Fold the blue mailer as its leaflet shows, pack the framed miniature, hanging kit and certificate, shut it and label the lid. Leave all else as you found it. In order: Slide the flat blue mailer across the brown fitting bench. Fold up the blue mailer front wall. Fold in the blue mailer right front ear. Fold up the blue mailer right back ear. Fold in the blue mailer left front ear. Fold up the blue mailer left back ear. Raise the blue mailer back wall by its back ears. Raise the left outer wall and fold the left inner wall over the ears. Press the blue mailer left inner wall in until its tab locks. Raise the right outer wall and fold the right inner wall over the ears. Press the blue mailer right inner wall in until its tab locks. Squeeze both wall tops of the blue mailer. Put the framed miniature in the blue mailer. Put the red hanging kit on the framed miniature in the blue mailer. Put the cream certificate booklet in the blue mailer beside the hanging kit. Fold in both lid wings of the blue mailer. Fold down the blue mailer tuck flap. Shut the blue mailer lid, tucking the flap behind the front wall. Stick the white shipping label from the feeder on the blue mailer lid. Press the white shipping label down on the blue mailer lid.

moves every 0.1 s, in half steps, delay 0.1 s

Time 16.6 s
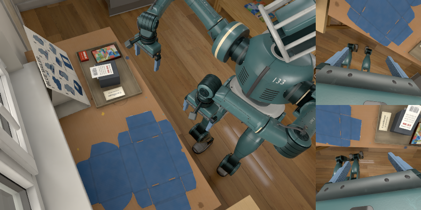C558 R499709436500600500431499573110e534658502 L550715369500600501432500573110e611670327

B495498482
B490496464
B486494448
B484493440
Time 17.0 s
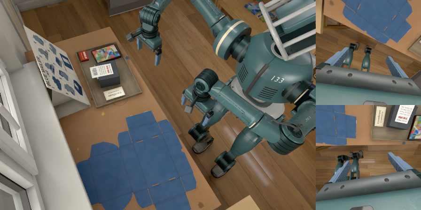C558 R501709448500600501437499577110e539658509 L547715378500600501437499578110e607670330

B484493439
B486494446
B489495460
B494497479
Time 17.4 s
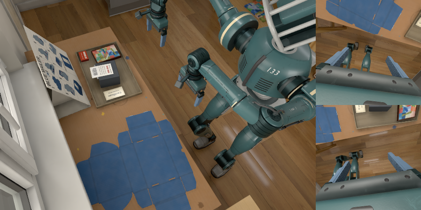C558 R509709477500600500450500587110e557658531 L543715400500600500451500587110e594670343

hold
hold
hold
hold
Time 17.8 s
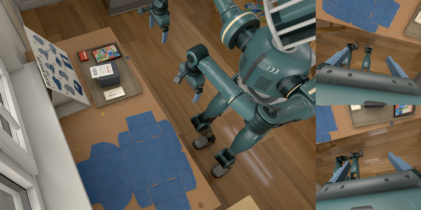C558 R511709480500600500452499588110e562658536 L543715402500600501453500588110e592670347

hold
hold
hold
E512503
E538510
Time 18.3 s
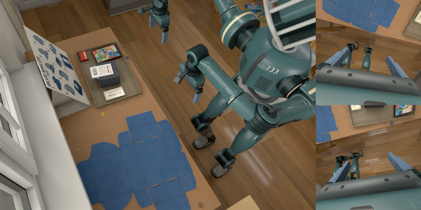C558 R511709480500600500452499588110e562658536 L543715403500600501453500588110e592670346

E572518
E600525
E613528
E606527
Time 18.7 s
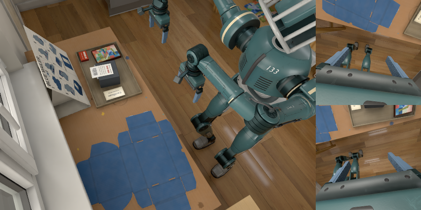C558 R511709481500600500452499588110e562658536 L543715403500600501453500588110e592670346

E581520
hold
hold
hold
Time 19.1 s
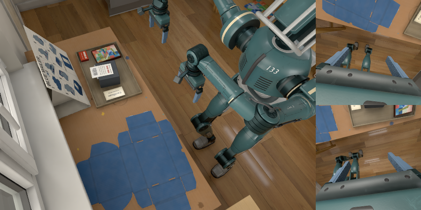C558 R511709481500600500452499588110e562658536 L543715403500600501453500588110e592670346

hold
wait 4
L500502504503498499500
L501504510511496497500
L503506520519492494500e502506492
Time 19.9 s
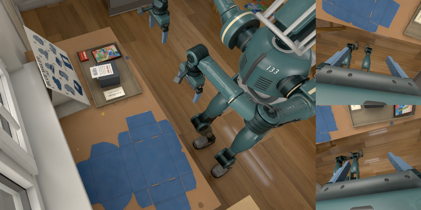C558 R511709481500600500452499588110e562658536 L543715403500600501452499588110e592670346

L504508527524486493500e504506489
L503506536531482489500e506510485
L502504542539478487500e505516482
L499498547547472485500e504520480
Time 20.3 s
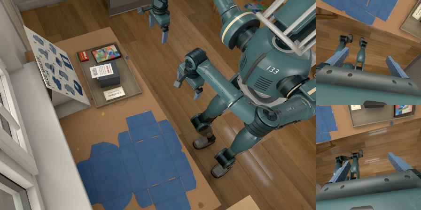C558 R511709481500600500452499588110e562658536 L544716409505598519444487582110e592672344

L495488552553466481500e506524476
L487478552559458475500e511524472
L478466549562452470500e510526474
L464454542568446464500e515530469
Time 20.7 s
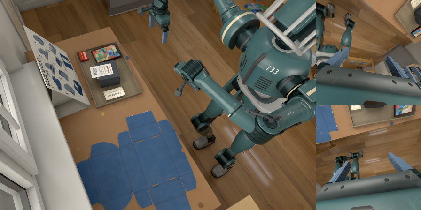C558 R511709481500600500452499588110e562658536 L543714419509583555424470558110e594677340

L448444529572440460500e515534469
L430438507573434453500e518538467
L412436482574428447500e517536468
L394442451575424443500e520540468
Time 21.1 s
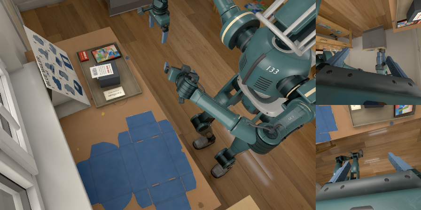C558 R511709481500600500452499588110e562658536 L532703425496545589402481505110e596683334

L382458420576422439500e522542469
Re500500500 L377478387578420436500e526538469
L374502356577418435500e526536469
L380526332571416436500e526532473
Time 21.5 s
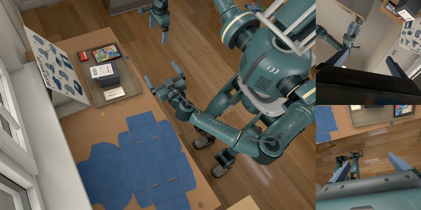C558 R511709481500600500452499588110e562658536 L509694409454505588418536455110e601691327

L393552312566414438500e524530477
L416578306558416440500e522526480
L444598306552418442500e521524482
L475616316546424441500e520522484
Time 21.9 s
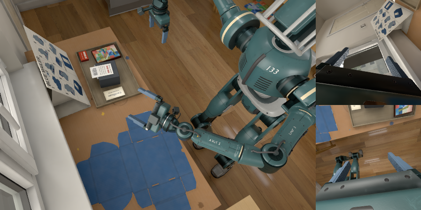C558 R511709481500600500452499588110e562658536 L487704372412503547478585453110e606697322

L504628334541430441500e518526487
L529636354541436438500e517524489
L551636382538444439500e515516490
L567630407535452439500e512514491
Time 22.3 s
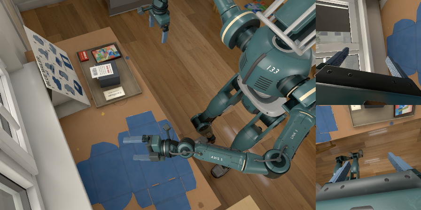C558 R511709480500600500452499588110e562658536 L486731337407536504536592486110e610702319

L575614429531458444500
L581600448529466447500
L578584465526472453500
L573570478523478458500
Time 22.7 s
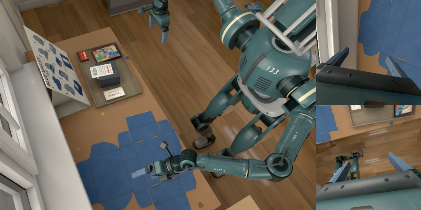C558 R511709481500600500452499588110e562658536 L501755321430571491569570522110e613704317

L566554488520484463500
L557542495517488468500
L544530499513492475500
L533522502510494482500
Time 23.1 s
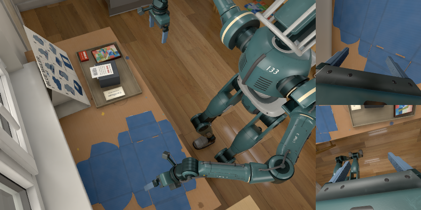C558 R511709481500600500452499588110e562658536 L516767318453588496580544540110e615706316

L522512501506498489500
L512506500503500495500
hold
hold
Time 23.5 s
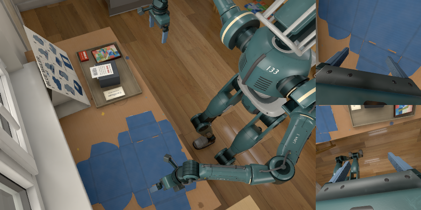C558 R511709481500600500452499588110e562658536 L521770318462592499583535544110e616707316

L499500502
hold
hold
R498502504
R492508510496502500500
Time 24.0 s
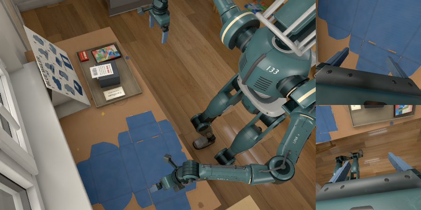C558 R511709481500600500452499588110e562658536 L521771318462592499583534544110e616707316

R488512518493502501500e507518517
R481518526490502501500e509524521
R479526530487504502500e509534525
R477536530485504503500e508546527
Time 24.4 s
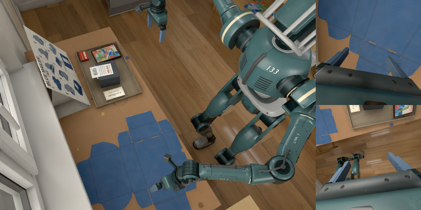C558 R508712485499600495454504588110e563662538 L521770318462592499583535544110e616706316

R473546533485502503500e507554529
R472558530483500502500e505566528
R471568523481498501500e501574523
R471578511481496501500e496580516
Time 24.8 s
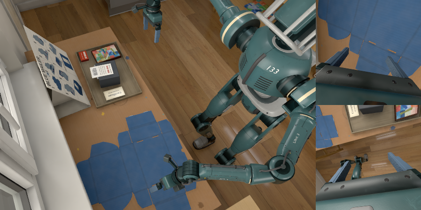C558 R503721491498599484455513588110e564673544 L521770318462592500583535544110e616706316

R472588496480492503500e491582509
R473596478482488504500
R476600457482482504500e473594487
R478604436484476505500e467594473
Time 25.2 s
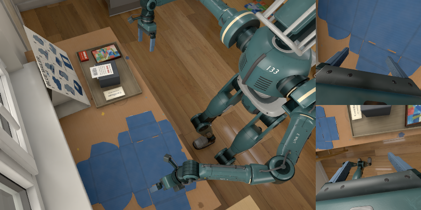C558 R497742489498595469448526582110e562691546 L521770318462592499583535544110e616707316

R480598412485470508500e458586459
R486594392488466509500e454574450
R490582376491462513500e448566437
R495570363494456515500e444556424
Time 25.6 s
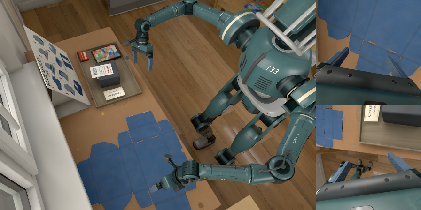C558 R493763469502591459430530564110e554710538 L521771318462592499583535544110e616707316

R500558354495452518500e442544414
R503546349496450523500e441526408
R508534352501448528500e444512406
R510520360504448530500e450500404
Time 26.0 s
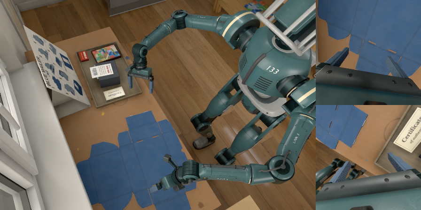C558 R493774439504590458408520534110e542719521 L521771318462592499583535544110e616706316

R511510367505448532500e454490404
R508502381507452533500e459480407
R508496393509454534500e467472414
R506490405509456534500e473468419
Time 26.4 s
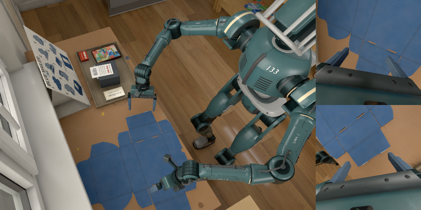C558 R494776414499592462400500502110e532717501 L521771318462592499583534544110e616707316

R505488421510460533500e480468428
R501486432509464530500e486468438
R499484443508470527500e489468444
R499486456508476523500e493470455
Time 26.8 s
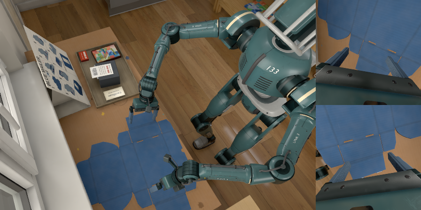C558 R495773395486593467408475469110e527711485 L521770318462592499583535544110e616706316

R499488468506480519500e495474468
R497490476504486514500
R498494487502492508500
R500498496
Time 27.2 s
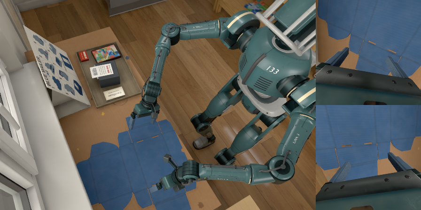C558 R495771388479593468417466456110e526705477 L521770318462592499583535544110e616707316

hold
R500500500
hold
R500500500500500500460 L500500500500500500460
R500508500500500500460 L501508498500500500460
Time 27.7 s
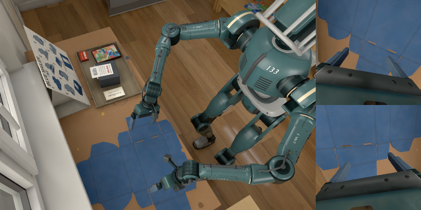C558 R495770388478592469417466456110e526705477 L521770318462592499583535544110e616707316

R501516498500500500460 L501516498500500500460
R499522497501500498460 L501522498500500500460
R499520497500500500460 L501522498500500500460
R499520497500500500460 L502522496500498500460
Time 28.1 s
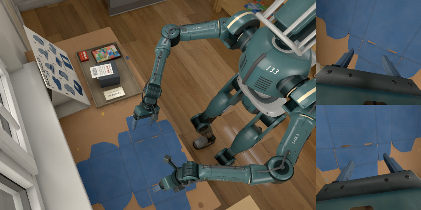C558 R495773388479593469417466455081e527707476 L521773318462592499583535544077e616708316

R501522498500500500460 L502522496500498500460
R499522497500500500460 L501522498500500500460
R498522499500500500460 L501520498500500500460
R498520499500500500460 L502520496500500500460
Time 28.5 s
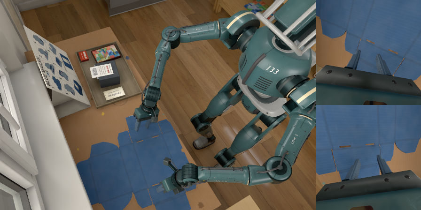C558 R495778388479593469417466455045e527709475 L521778317462592499583534545041e615710317

R499520497500500500464 L502522496
R499518497 L501520498
R499518497 L501518498
R500516500 L501516498
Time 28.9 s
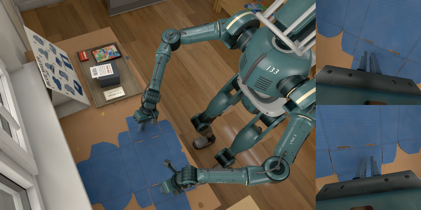C558 R494781387479593469417466455013e528711474 L522782317462592499583534545010e615712318

R501514498 L501516498
R500512500 L501512498
R498512499 L501512498
R498510499 L501510498
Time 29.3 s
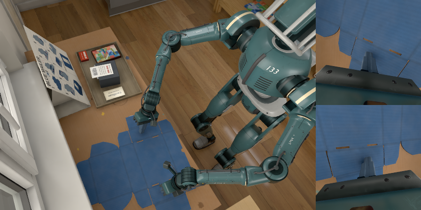C558 R494785387479593469417466455000e528713473 L522785316462592499583534545000e615714319

R501510498 L500510500
R501512498 L500510500
R501514498 L500514500
R501514498 L501516498
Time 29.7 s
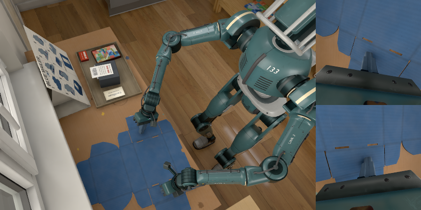C558 R494786387478592469417466455000e528714472 L522786316461592499582535545000e615715319

R501516498 L501516498
L501516498
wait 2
R499518502 L502516501
R498518504 L503518506
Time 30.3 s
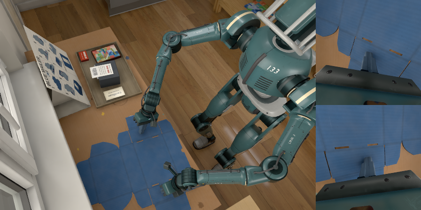C558 R494786387478592469417465456000e528714472 L522787316461592499582535545000e615715319

R499518511 L510518515
R504518518e498498512 L519518524e512496491
R511518529 L534518539
R522518539 L547518548503500495500
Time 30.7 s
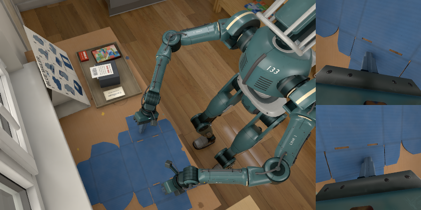C558 R494786388478592468418465455000e528713474 L523787317460592498582536545000e616714318

R535518549504502497500 L561520559
R546518553 L573520563
R556518556 L580520566
R559518555 L583520566
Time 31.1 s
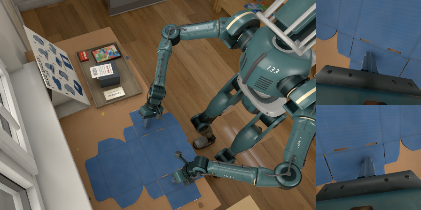C558 R501786397477592468418464456000e528712483 L535786329460592498582536545000e624713313

R558518552 L578520561e538500484
R553518545 L570520552
R541518534 L553520540
R531518526 L541520529
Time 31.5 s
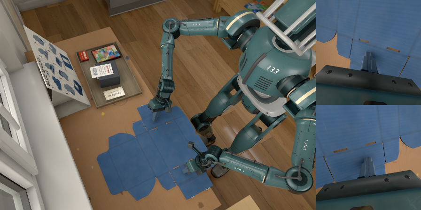C558 R511786406477592467418464456000e529712494 L549786340460592498582537545000e633712309

R522518519 L530520521
R516518513 L519520515
L513520509
hold
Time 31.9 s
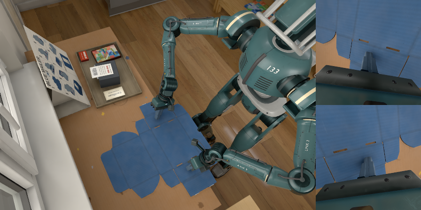C558 R514786408477592468418464456000e529712497 L552786342460592498582537545000e636713308

hold
R511490508e497484505 L511494506503500495540
R519466508503500495540 L507474508504502493540
R544464490499498497540 L488472509508502493540
R576478473495498497540 L467486514516502491540
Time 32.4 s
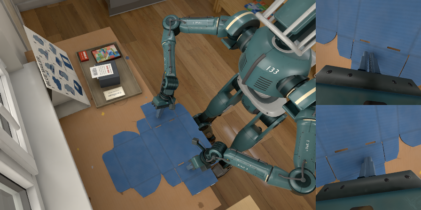C558 R516783409478593469417466456000e529710498 L553784343462593499583534545011e636711308

R593492464495498497540 L459500516520502488540
R593494464494498499540 L456502517520502488540
R594494462494498499535 L458504518519502490540
R595494463492498498500 L457504520519502490540
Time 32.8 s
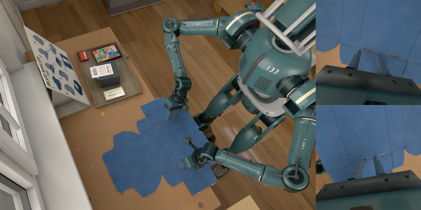C558 R533780403480591465417465456034e529712493 L546783346470595511586522547047e628711310

R594492462492496498500 L458504518517502489540
R593494464494496499500e504524443 L456502517517502489540
R593494464494498499500e506522435 L459502516519500490536
R591500463495498497500 L462504516517500489500
